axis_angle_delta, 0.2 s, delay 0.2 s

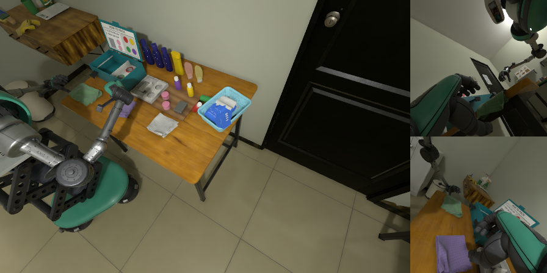R 437 -266 853, 15 40 -91, 32 85 43, 40, tips 15 20 124, 21 74 125, 4 75 125, -12 75 122, -27 77 109. L 441 254 708, 15 -95 -26, -4 26 -97, 74, tips 15 -2 124, 21 -91 126, 4 -91 125, -13 -92 122, -27 -93 108. Base. Camera 98 -1014 1528, 42 30 -86, 47 -88 -7

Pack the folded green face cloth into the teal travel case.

right position: 0.0 0.0 0.0; gripper: 4.0; thumb: 0.0 0.0 0.0; index: 0.0 0.0 0.0; middle: 0.0 -0.1 0.0; ring: 0.0 0.0 0.0; little: 0.0 0.0 0.0
left position: 0.1 -0.5 -0.5; rotation: -0.91 -0.24 0.34 2.3; gripper: 7.4; thumb: 0.0 0.0 0.0; index: 0.0 0.0 0.0; middle: 0.0 0.0 0.0; ring: 0.0 0.0 0.0; little: 0.0 0.0 0.0
base: 0.0 0.0 0.0
